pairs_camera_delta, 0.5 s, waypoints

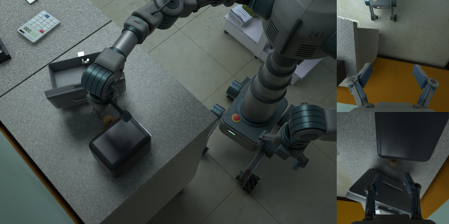R -190 -12 1120, -7 31 95, -64 72 -28, 56. L 298 117 996, -2 43 90, 80 55 -24, 96. Base. Camera 1199, 2 -43 -90

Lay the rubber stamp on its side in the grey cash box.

R: position x=-14 y=+27 z=+96 rotation rx=-0.8 ry=+1.7 rz=+4.0 | L: position x=+0 y=+0 z=+0 | base forward=+0 left=+0 turn_left=+0.0
